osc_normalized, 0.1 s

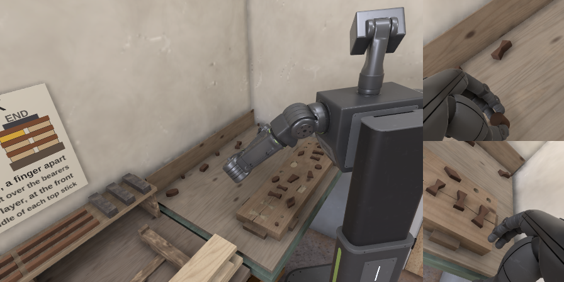R 371 -211 154, 4 2 -100, 86 50 4, 50, tips 13 8 104, 20 70 105, 5 71 106, -9 34 56, -18 33 50. L 485 250 99, 14 -19 -97, -78 -63 1, 12, tips 12 -25 104, 19 -49 105, 5 -50 105, -8 -35 47, -18 -35 43. Base. Camera -684 523 837, 88 -2 -47, -8 -99 -11

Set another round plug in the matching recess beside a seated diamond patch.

[0.000, 0.000, 0.000, 0.000, 0.000, 0.000, -0.25, 0.000, 0.000, 0.000, 0.000, 0.000, 0.000, 0.000, 0.000, 0.000, 0.000, 0.000, 0.000, 0.000, 0.000, 0.000, 0.031, -0.148, 0.001, -0.001, 0.001, -0.109, 1.00, 0.000, 0.000, 0.000, 0.000, 0.000, 0.000, 0.000, 0.000, 0.000, 0.000, 0.000, 0.000, 0.000, 0.000, 0.000, 0.000, 0.000, 0.000]
